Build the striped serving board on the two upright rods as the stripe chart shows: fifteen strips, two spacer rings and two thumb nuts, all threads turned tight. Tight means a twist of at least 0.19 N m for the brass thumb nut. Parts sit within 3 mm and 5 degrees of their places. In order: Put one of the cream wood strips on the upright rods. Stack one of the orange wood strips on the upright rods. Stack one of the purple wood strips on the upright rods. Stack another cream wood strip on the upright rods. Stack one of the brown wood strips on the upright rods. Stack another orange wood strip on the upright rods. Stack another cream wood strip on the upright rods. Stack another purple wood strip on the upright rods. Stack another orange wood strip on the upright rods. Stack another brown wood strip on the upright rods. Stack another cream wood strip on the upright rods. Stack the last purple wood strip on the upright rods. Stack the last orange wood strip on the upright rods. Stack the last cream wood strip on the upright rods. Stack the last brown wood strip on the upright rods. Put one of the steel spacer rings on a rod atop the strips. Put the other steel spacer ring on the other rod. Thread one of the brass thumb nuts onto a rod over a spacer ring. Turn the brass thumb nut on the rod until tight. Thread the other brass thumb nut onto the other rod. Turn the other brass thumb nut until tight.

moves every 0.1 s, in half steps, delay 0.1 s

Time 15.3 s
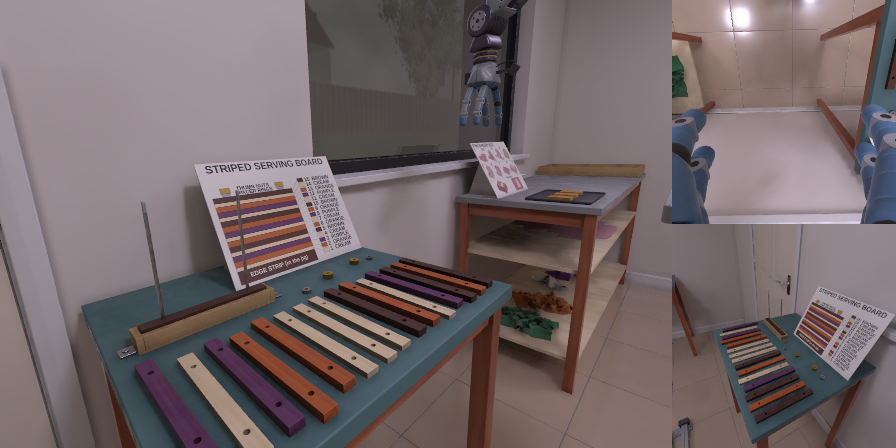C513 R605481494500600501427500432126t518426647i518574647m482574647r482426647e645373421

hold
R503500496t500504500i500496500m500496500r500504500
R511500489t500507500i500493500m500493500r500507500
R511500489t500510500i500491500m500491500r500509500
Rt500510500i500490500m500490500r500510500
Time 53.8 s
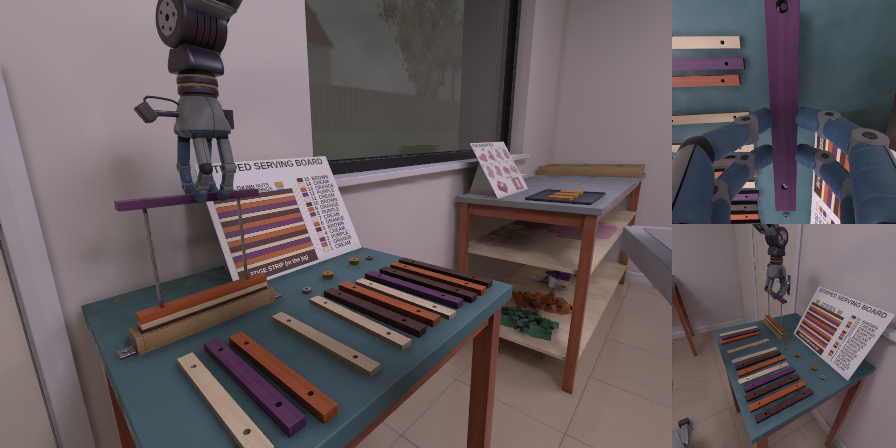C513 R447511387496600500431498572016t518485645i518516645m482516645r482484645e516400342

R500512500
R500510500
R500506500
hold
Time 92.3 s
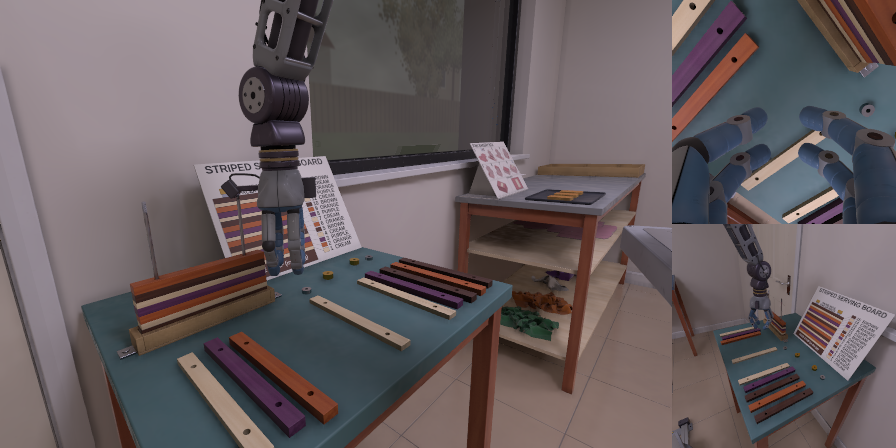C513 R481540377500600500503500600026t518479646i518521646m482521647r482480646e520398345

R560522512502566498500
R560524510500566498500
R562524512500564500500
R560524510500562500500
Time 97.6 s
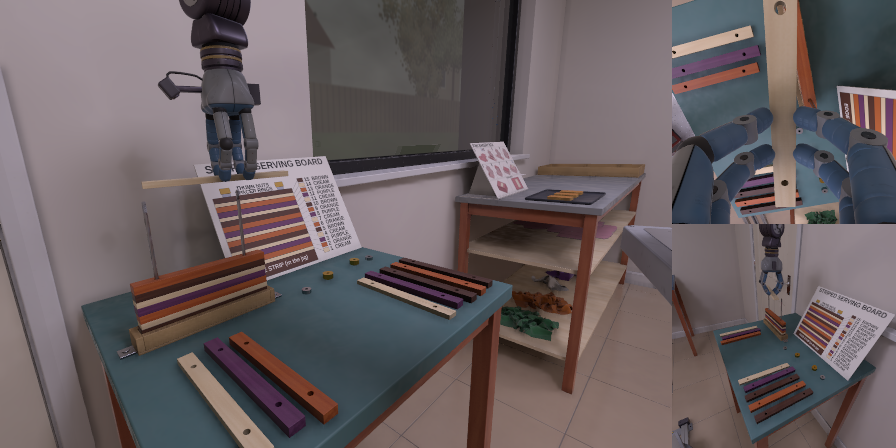C513 R457502385500600500444500583016t518484646i518516646m482516646r482484646e523391339

R455528510500482500500
R482530504
R496520501500498502500
R500508500
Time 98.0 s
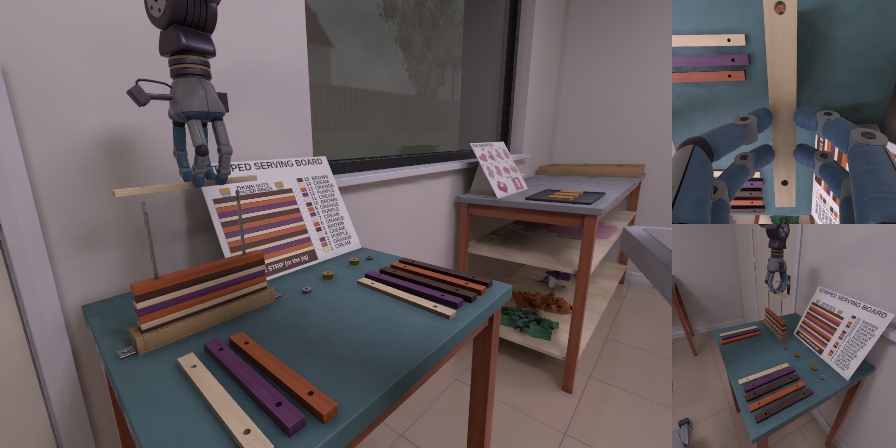C513 R446505387501600500431501573016t518484646i518516646m482516646r482484646e516400341

hold
hold
hold
R500502500
R500504500
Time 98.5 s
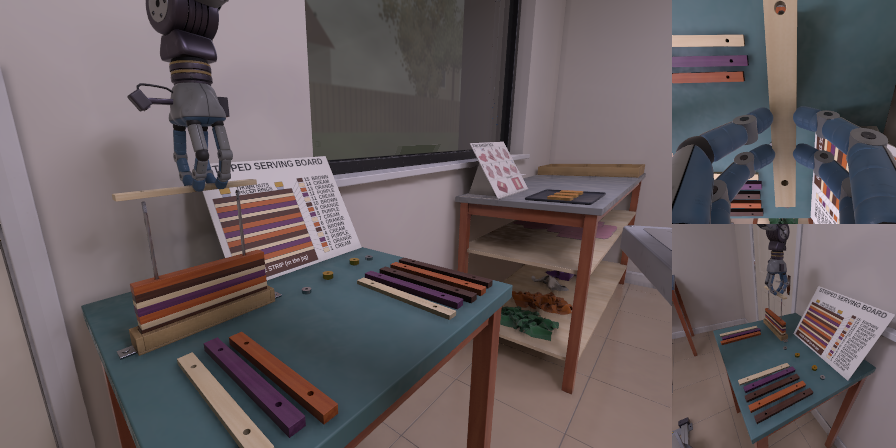C513 R446506387500600500431500572016t518484646i518516646m482516646r482484646e516400342

R502508500
R502510500
R500512500
R500512500501500506500
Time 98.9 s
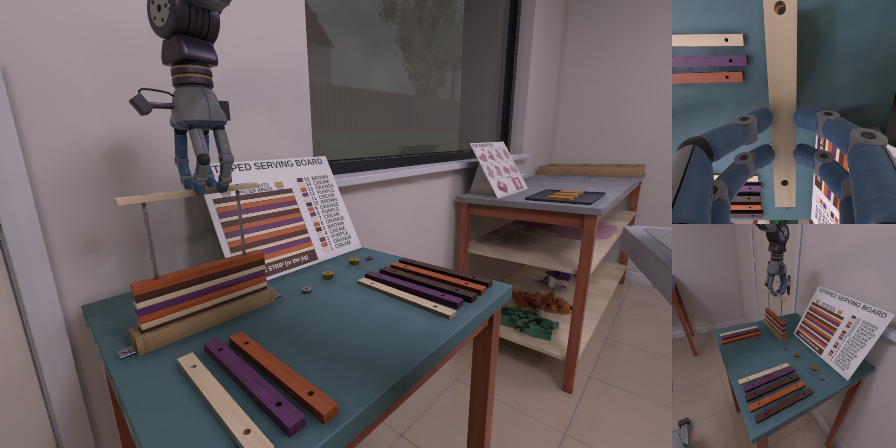C513 R446508387500600500431500573016t518484646i518516646m482516646r482484646e515400342

R502512500499500510500
R504510501499500510500
R502512502
R502510500500500502500
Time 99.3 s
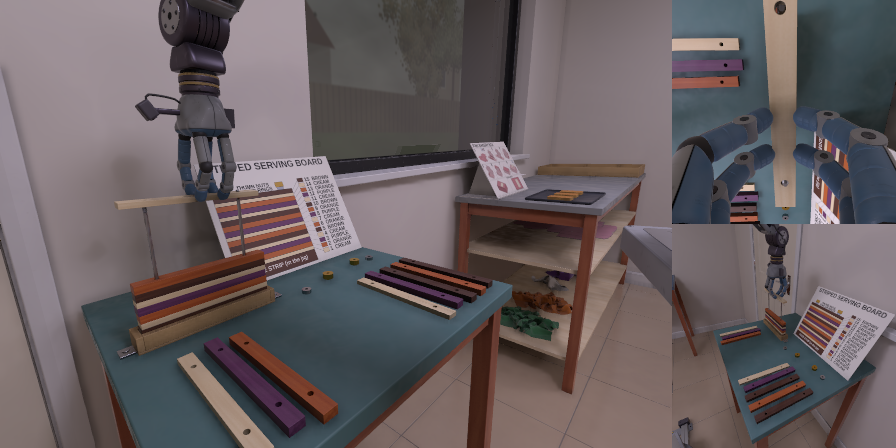C513 R446511387494600500431496573016t518484646i518516646m482516646r482484646e517399342

R500512500
R500512500
R500512500
R500508500
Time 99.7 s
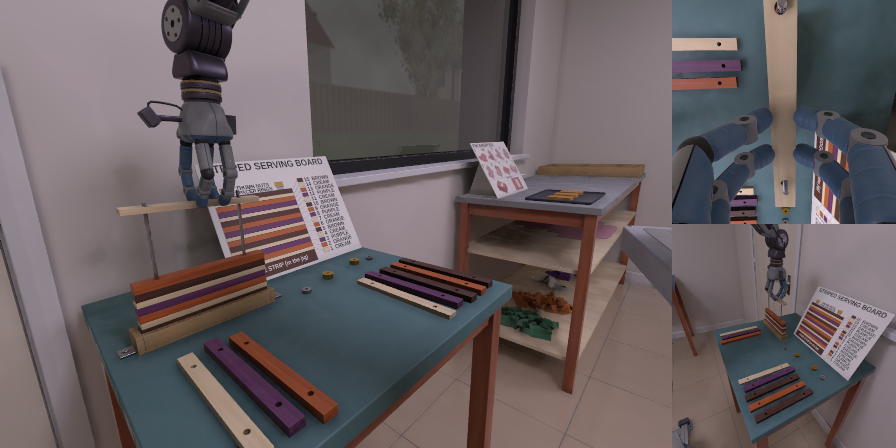C513 R446513387494600500431496573016t518484646i518516646m482516646r482484646e516400343

R500504500
hold
hold
R498518500501500494500
R496538501500500488500
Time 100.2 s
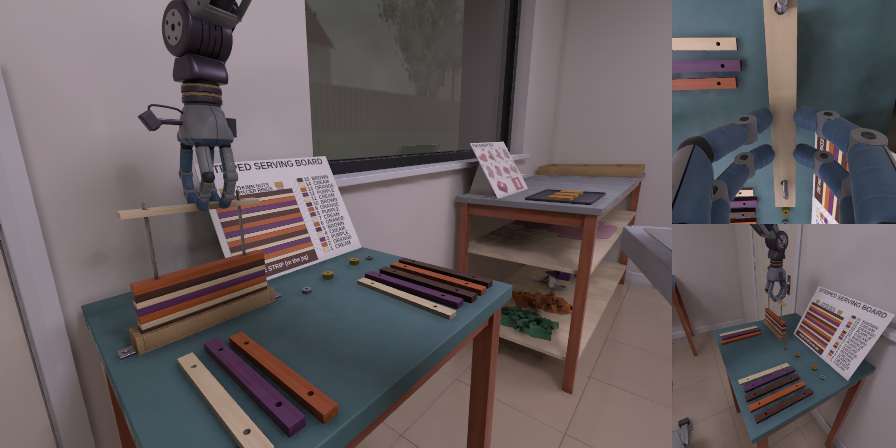C513 R446514387494600500431496573016t518484646i518516646m482516646r482484646e516401343

R496556501501500490500
R500560500
R500564498
R500564500
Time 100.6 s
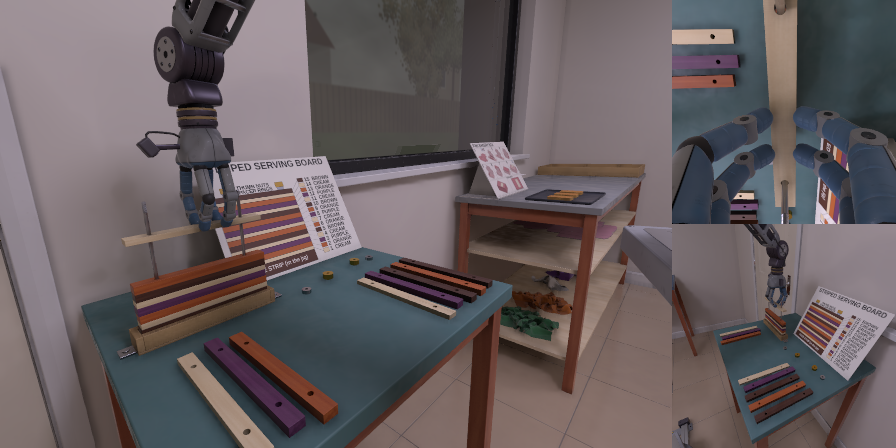C513 R446524387500600500431500573016t518484646i518516646m482516646r482484646e511408345

R500554500500500500500
R502544500
R500530500
R500518500
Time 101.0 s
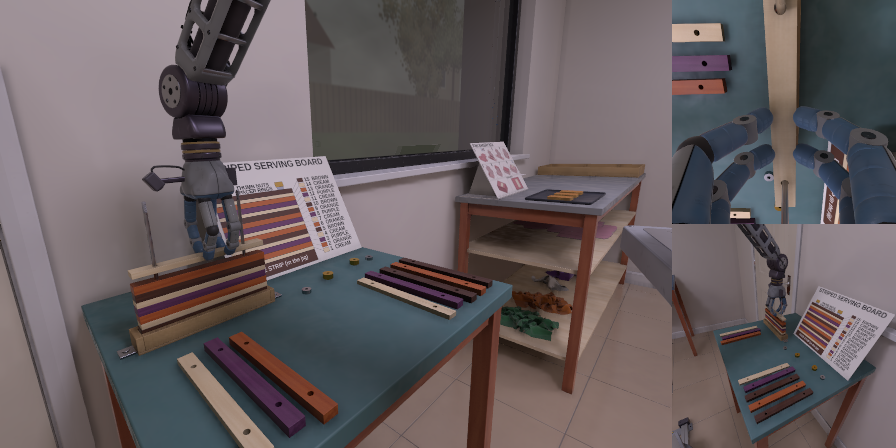C513 R446536387500600500431500573016t518484646i518516646m482516646r482484646e507414347

R500508500
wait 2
Rt500509496i500487495m500487495r500513495
Rt500501500i500499500m500499500r500501500
Rt500499500i500501500m500501500r500499500
hold
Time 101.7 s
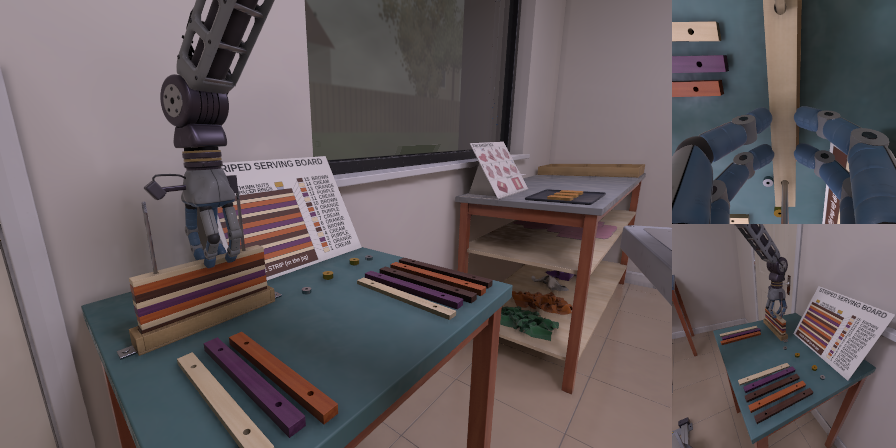C513 R446538387500600500431500573019t518482646i518517646m482517646r482482646e507415347

Rt500499500i500500499
Ri500501500m500501500r500499500
R500490500
R500470498
R512456484
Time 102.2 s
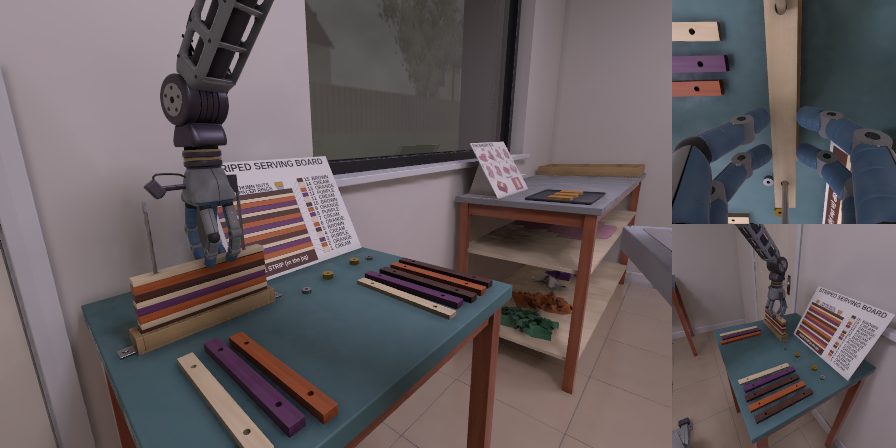C513 R446536387500600500431500573021t518481646i518519646m482519646r482481646e507414347

R535454461t500499500i500501500m500501500r500499500
R560466448500504500500m500502500
R578484447500512500500t500498500i500502500r500499500
R589502470500526498500r500499500
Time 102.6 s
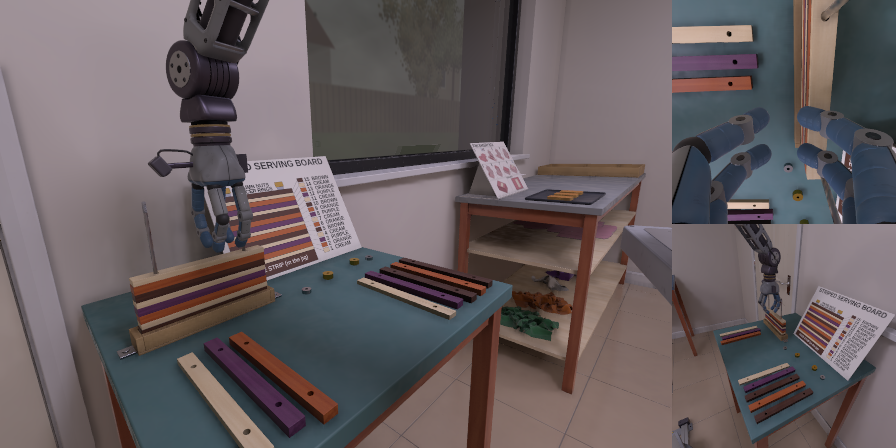C513 R455529379500600500433499574023t518480646i518519646m482520646r482480646e512404342

R596514508500542498500
R596524538498554500500
R597526546498558500500
R595526548500558498500
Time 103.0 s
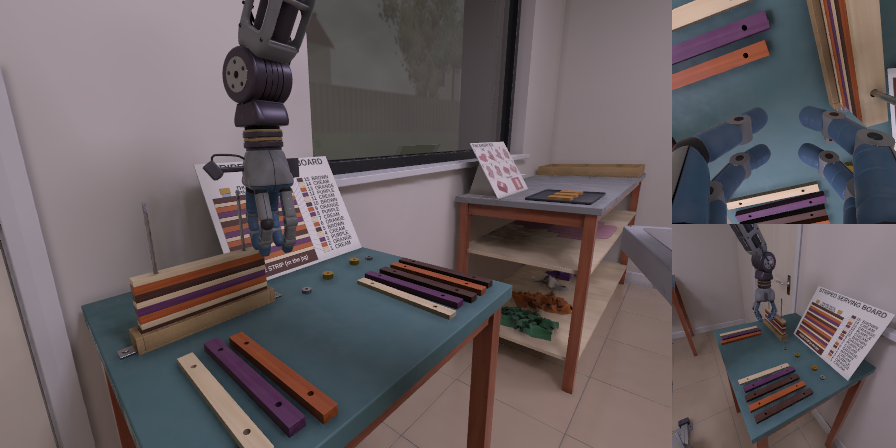C513 R475533381499600500460500592025t518479646i518521646m482520646r482479646e521397344

R595524546502558498500
R595526546500558498500
R595524546500558500500
R595526548502558500500
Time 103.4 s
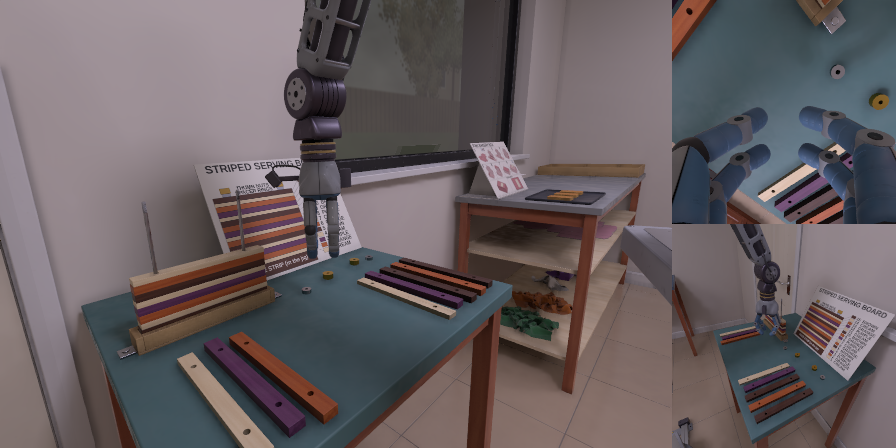C513 R498539393500600499508501600026t518479646i518521646m482520646r482479646e532396355

R597526546502556498500
R595526546500556498500
R595526546500558500500
R591526545500556500500
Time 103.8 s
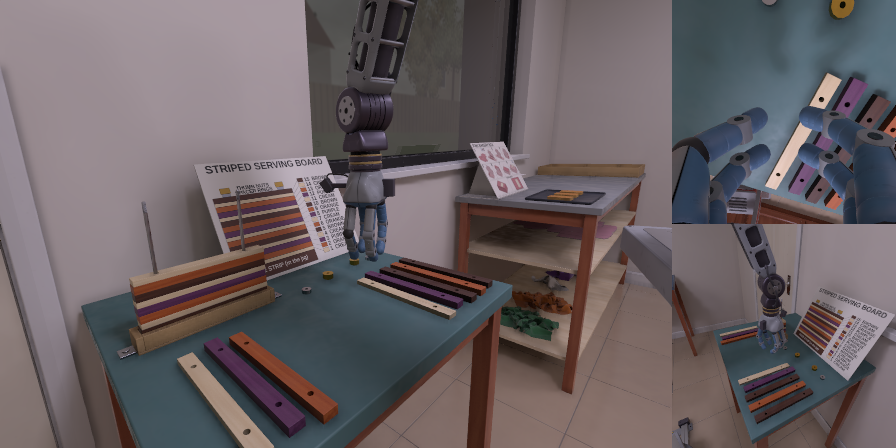C513 R516544401500600500543500590026t518479646i518521646m482520646r482479646e539398363

R586528541502552498500
R564532530502540498500
R534536516500520500500
R511530507500506500500
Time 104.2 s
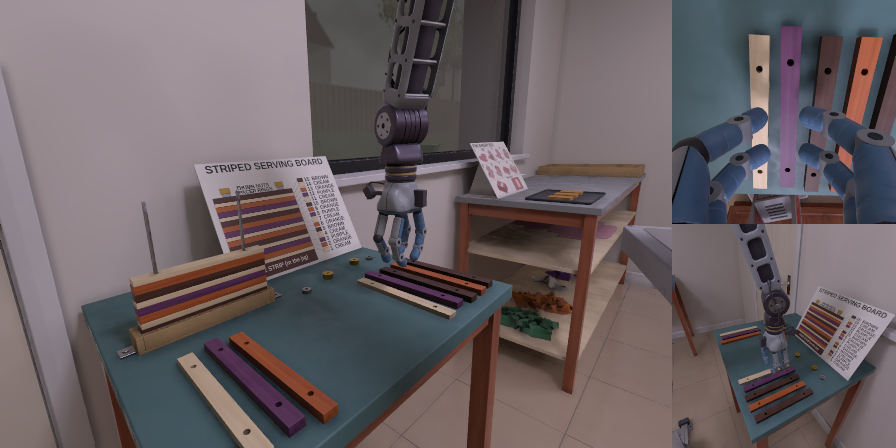C513 R532550409500600500571500571026t518479646i518521646m482521646r482479646e548401372

hold
R500502500
R500500500
hold
R505508493
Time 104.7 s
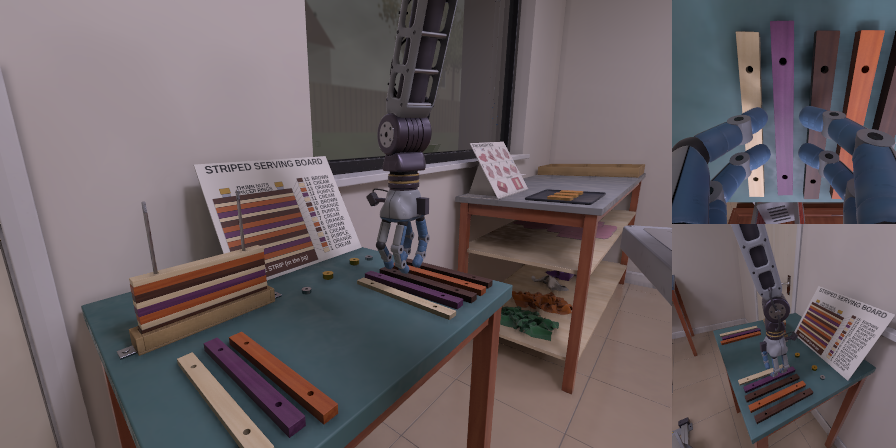C513 R533553409500600500571500570026t518479646i518521646m482521646r482479646e548404374

R514520484
R523530475
R526538470
R523536475
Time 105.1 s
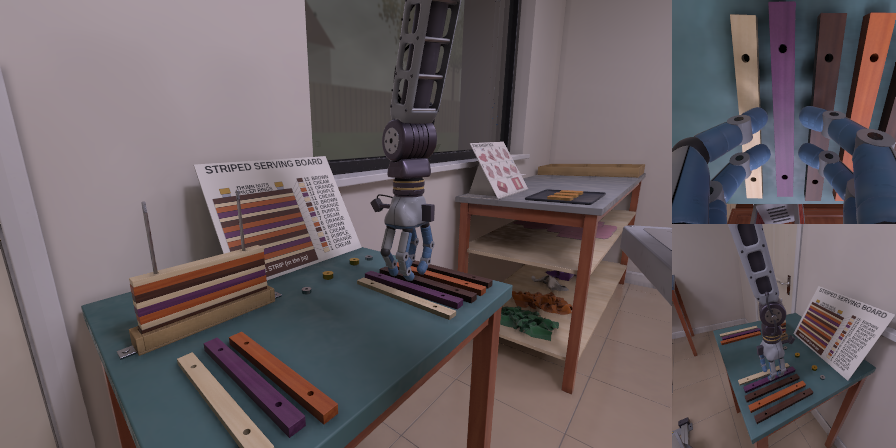C513 R535557406500600500571500570026t518479646i518521646m482521646r482479646e549406376

R514526486
R505518495
R502516498
R500514500
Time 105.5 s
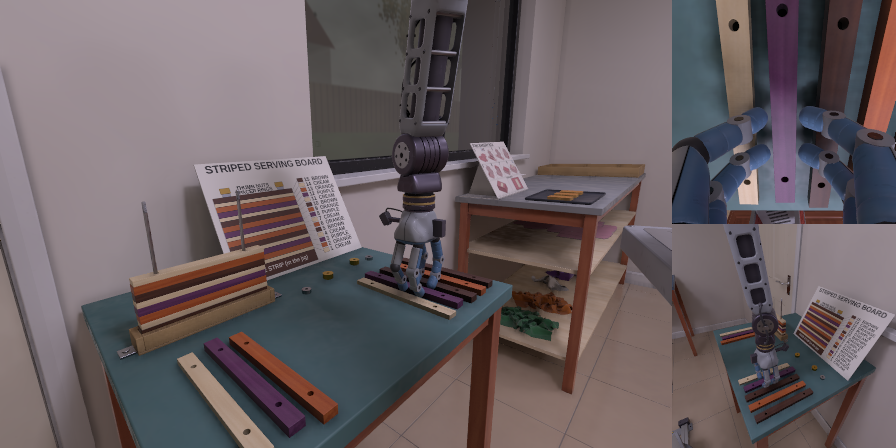C513 R539563403500600500571500570026t518479646i518521646m482520646r482479646e549410379

R500508500t500500501i500501501m500501501
Rm500501501
hold
Rm500502501
Rt500504500i500497500m500497500r500503500
Rt500505500i500496500m500495500r500504500
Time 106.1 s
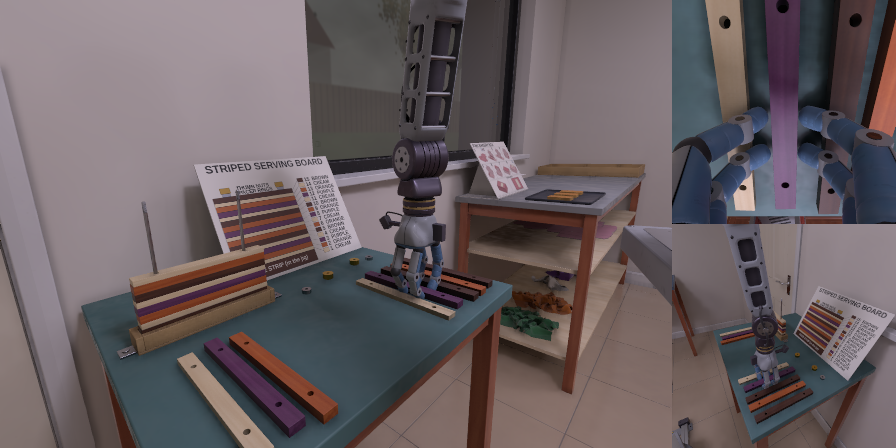C513 R539564403500600500571500570025t518480647i518521646m482520647r482479646e548411379

Rt500505500i500495500r500504500
Rt500504499i500495499m500495499r500504499
Rt500513494i500483493m500483492r500517493
Rt500521490i500472486m500471485r500528486
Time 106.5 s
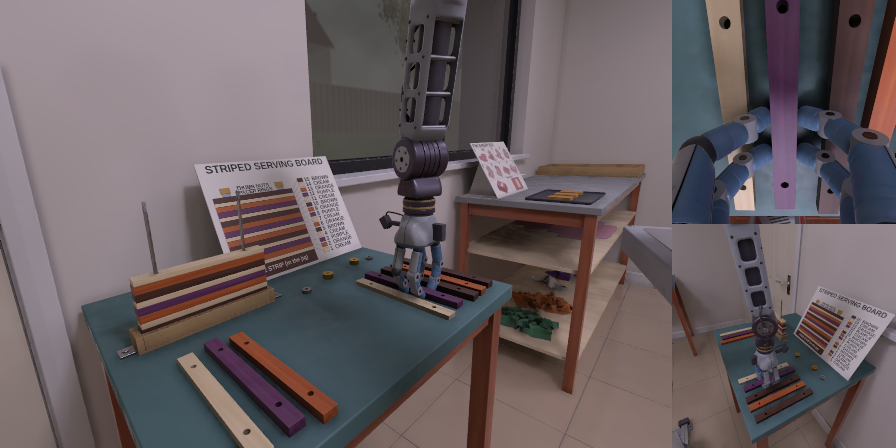C513 R539564403500600500571500570019t518483647i518518647m482517647r482482646e548411379

Rt500521489i500470484m500470484r500529485
Rt500521489i500469484m500470484r500530485
Rt500521489
Rm500469484
Ri500469484
R500488500
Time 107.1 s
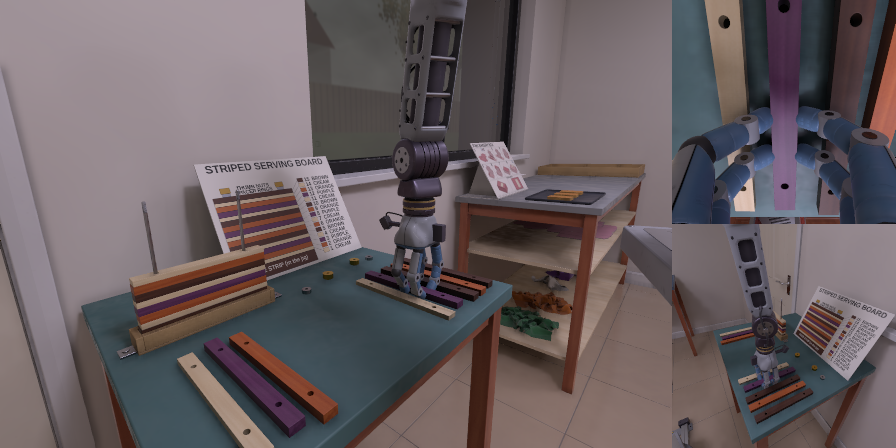C513 R539565403500600500571500570016t519485646i518517646m482516646r482484645e548411380

R500468500
R488446498500494500500
R467428492500482500500
R444420485500468500500
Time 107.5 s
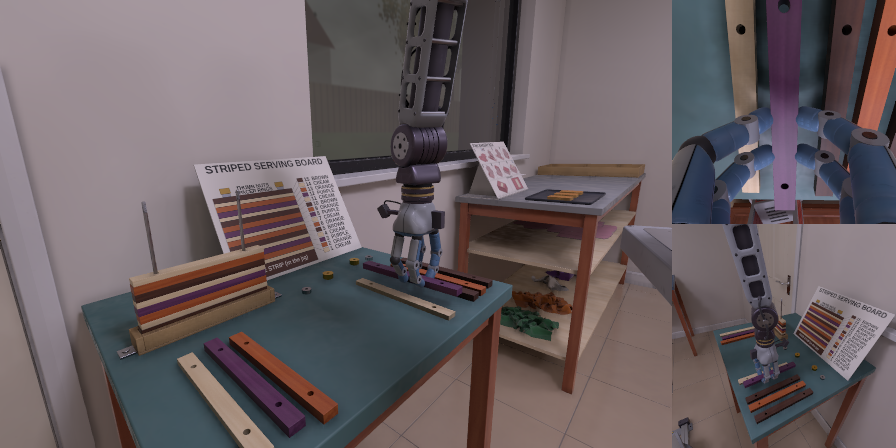C513 R535554402500600500567500574016t519485646i518517646m482516646r482484645e549403373

R427424481500456500500
R417430479500450500500
R414432477498450500500
R414432477498450500500
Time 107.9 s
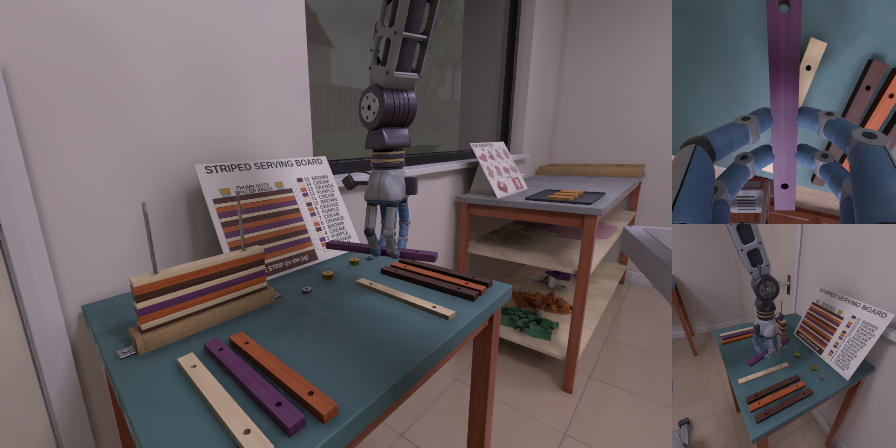C513 R521540398500600501542499591016t519485646i518517646m482516646r482484645e544395363

R415432479500450500500
R415430479500450500500
R414432477498450500500
R414432477498450500500
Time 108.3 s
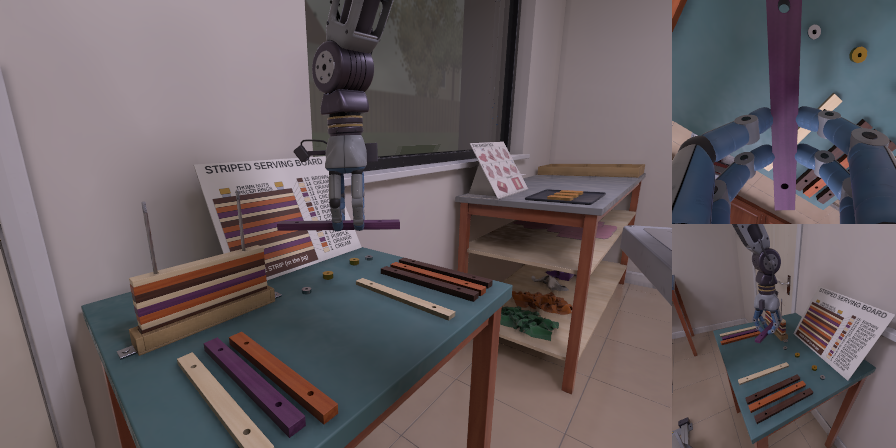C513 R503525393501600500506500600016t519485646i518517646m482516646r482484645e540388351

R415432479498450502500
R415432479500450502500
R415434479500450500500
R409440480498452500500
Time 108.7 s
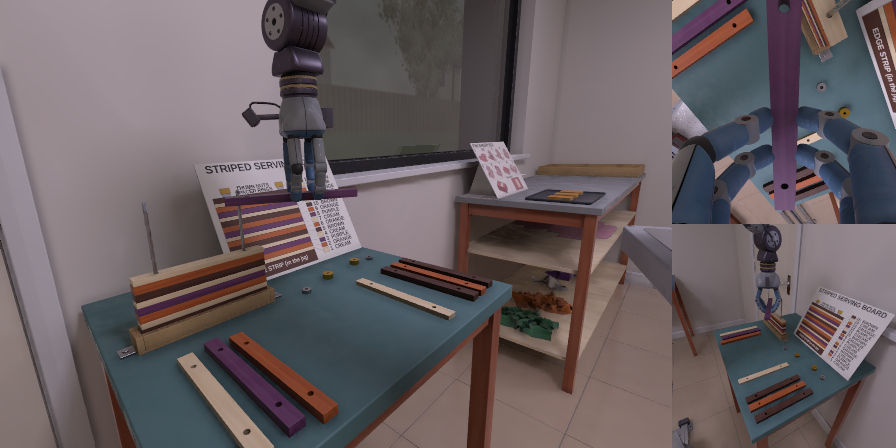C513 R485511388500600501469500595016t519485646i518517646m482516646r482484645e536385342

R403448486498454500500
R398464491500460500500
R393480496500466502500
R395496502498472502500
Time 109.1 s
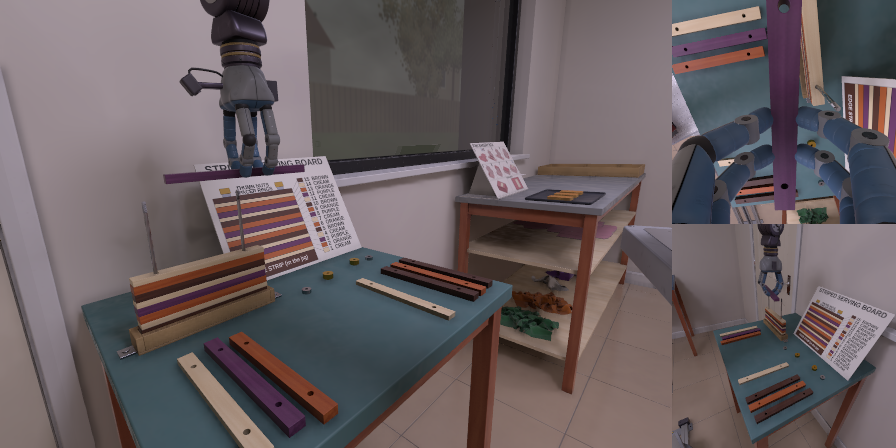C513 R461501386500600500439500579016t519485646i518517646m482516646r482484645e526389339

R408510508498478500500
R434522507500486500500
R468532504
R490526501
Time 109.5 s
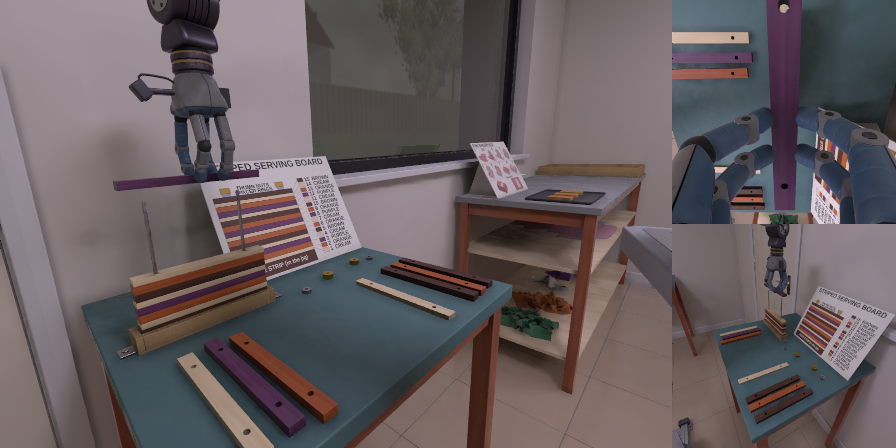C513 R446505387501600500430501571016t519485646i518517646m482516646r482484645e516399341

hold
R500502500500500502500
hold
hold
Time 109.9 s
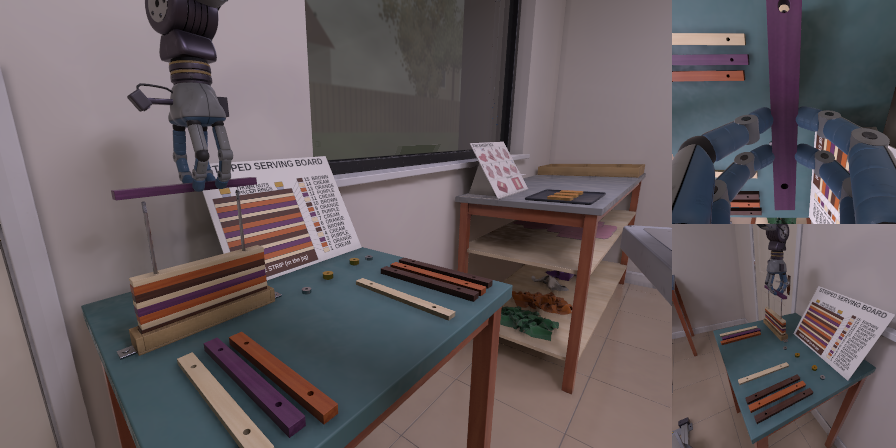C513 R446506387500600500430500571016t519485646i518517646m482516646r482484645e516400341

R500502500
hold
R500506500
R500508500
R500512500
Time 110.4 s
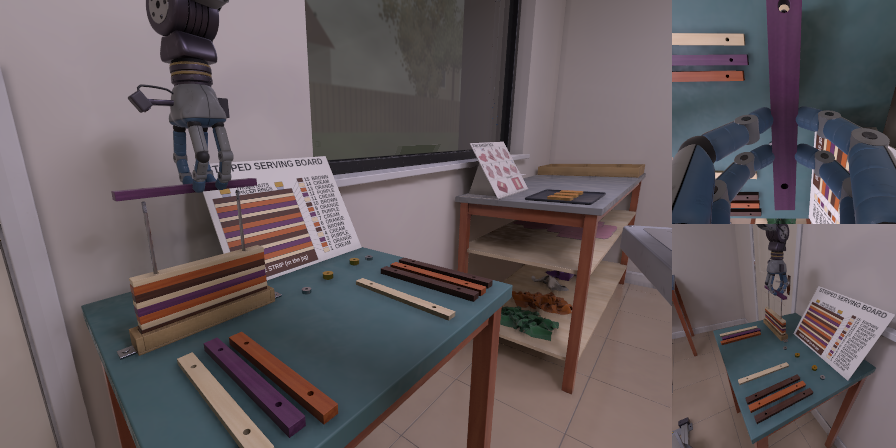C513 R446507387500600500430500572016t519485646i518517646m482516646r482484645e516400342

R500510500498500500500
R500510502496500501500
R500510502494500499500
R500512502494500499500
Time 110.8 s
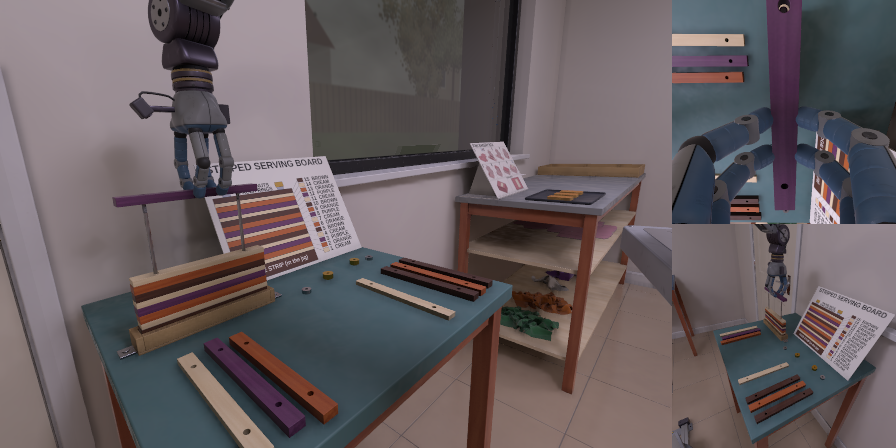C513 R446509387500600499430501572016t519485646i518517646m482516646r482484645e515401342

R500512500
R500512500
R500512500
R500512502
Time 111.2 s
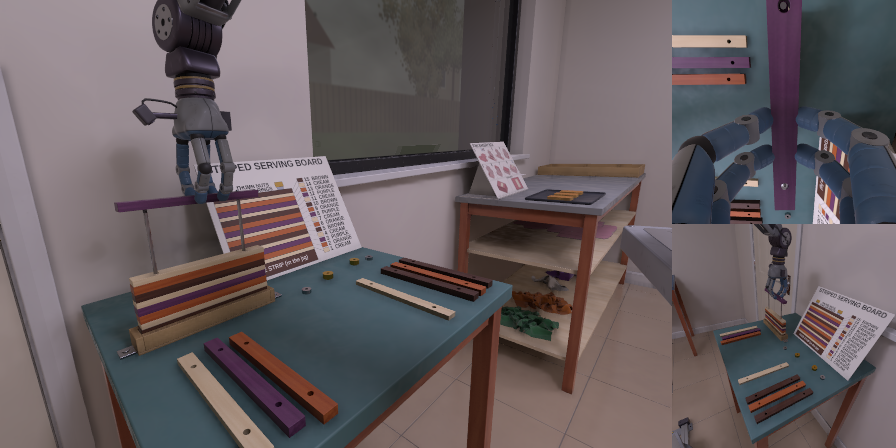C513 R446512387500600496430503571016t519485646i518517646m482516646r482484645e514403344

R500508500
hold
hold
R502500500
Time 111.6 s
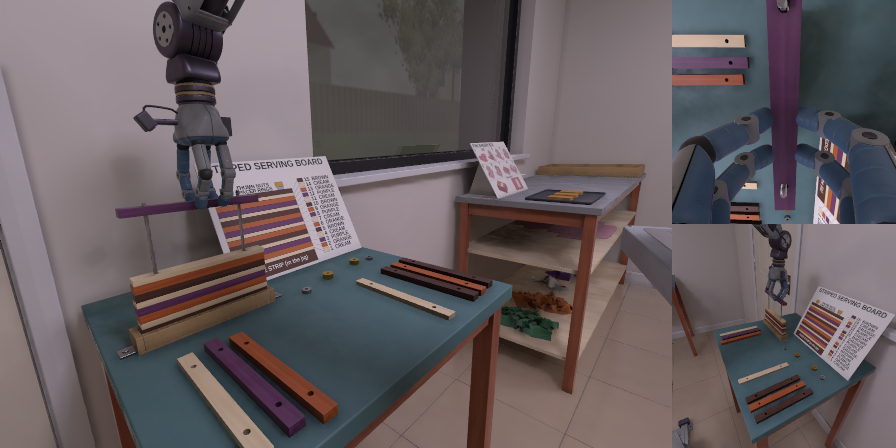C513 R446514387500600496430503571016t519485646i518517646m482516646r482484645e513404344

hold
R500508500502500500500
R500530498506500501500
R499554496508500501500
R500568498
R500572500
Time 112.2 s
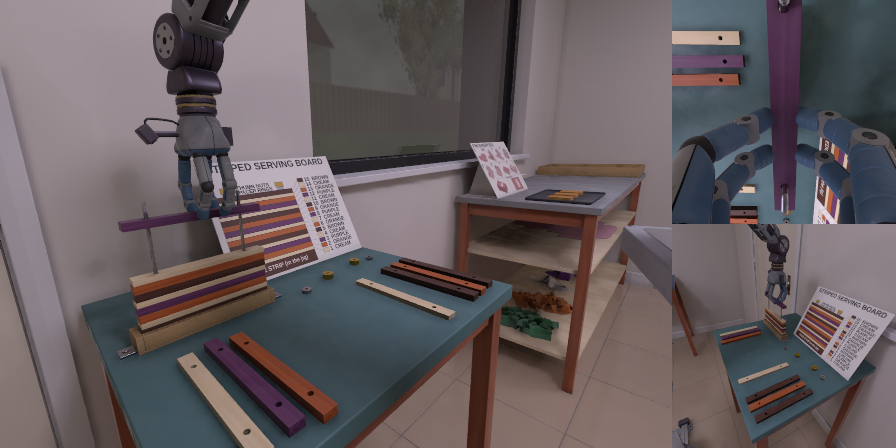C513 R446520387500600499430500572016t519485646i518517646m482516646r482484645e512406344

R502568500
R500556500
R500538500
R500520500
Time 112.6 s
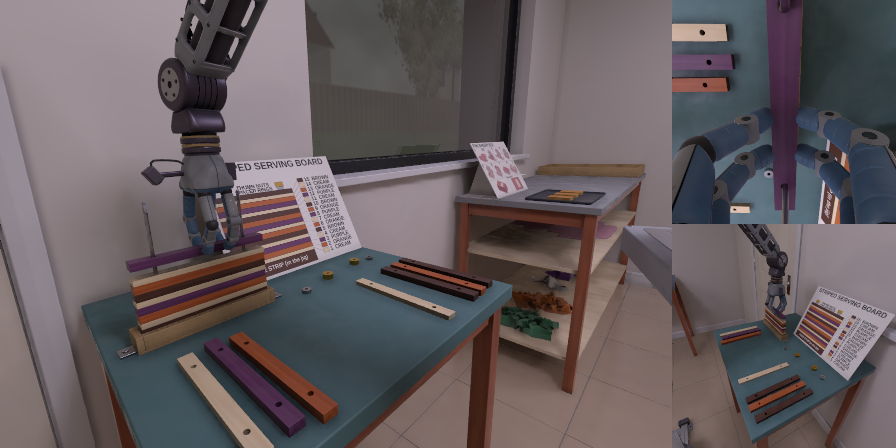C513 R446535387500600500430500572016t519485646i518517646m482516646r482484645e507414347

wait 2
R500500500
hold
Rt500520490i500468483r500530484
hold
Rt500515494i500477489m500478490r500522490
Rt500504499i500493498m500493498r500507498
Rt500499500i500500501m500500501r500500501
Ri500501500m500501500r500499500
Rt500500499
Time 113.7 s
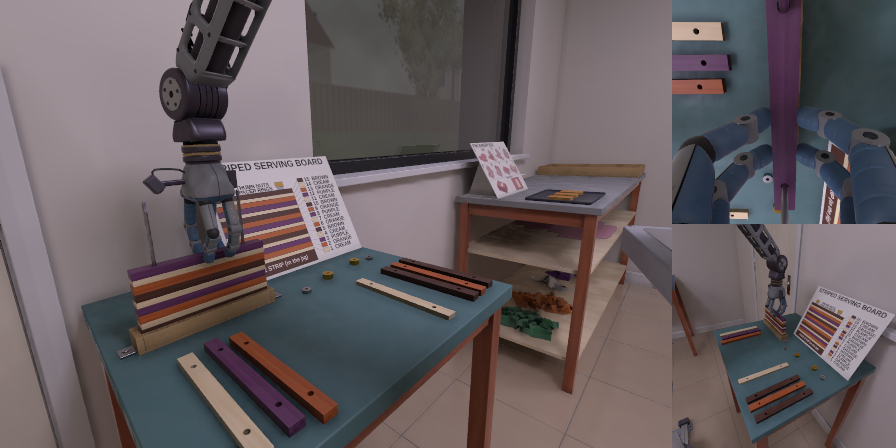C513 R446536387500600500430500572020t519483646i518519646m482518646r482482646e507414347

Rt500500499i500500499m500500499r500500499
Rt500499499i500501499m500501499r500499499
Rt500499500
R500496500i500501500
R500478500
R505460493
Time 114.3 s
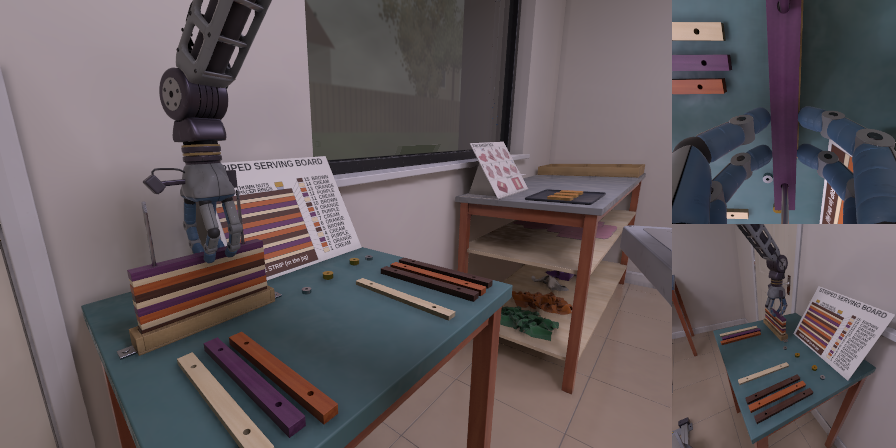C513 R446535387500600500430500572022t519481646i518520646m482519645r482481645e508413347

R526456470t500499501m500501501r500500501
R546464450500506500500t500498501i500500501r500499501
R553486441500526500500i500501501m500501501
R547510443500546498500r500499501
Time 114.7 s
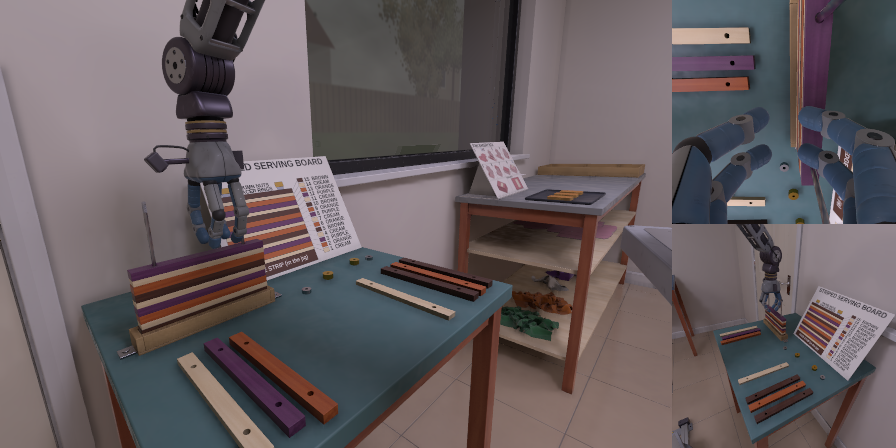C513 R453527380499600500433499574024t519480647i518520646m482520646r482480646e512404343

R538524451500556498500t500499500m500501500
R529528458500560500500
R527530462500562500500
R527530462500562498500
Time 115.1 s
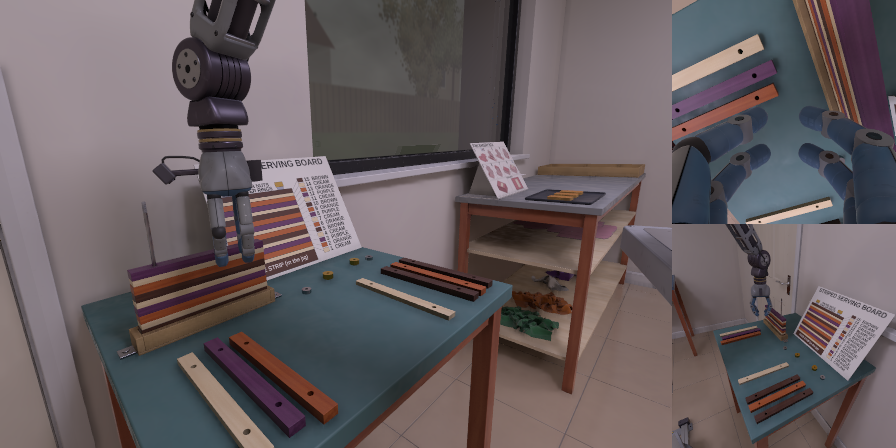C513 R460533369500600500469500595026t519479647i518521647m482521646r482479647e514399338

R527528460500562500500
R527530460500562500500
R527530462500562500500
R527530462500560500500
